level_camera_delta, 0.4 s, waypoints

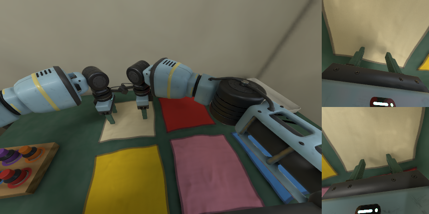R -80 400 369, -1 100 0, -12 0 99, 61. L -234 411 348, 0 100 -1, 14 -1 -99, 61. Base. Head -5 45. Camera 440, 0 71 71, 100 0 0

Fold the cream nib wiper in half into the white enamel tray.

R498516501500501500500 L498516502500501500500 B500500500
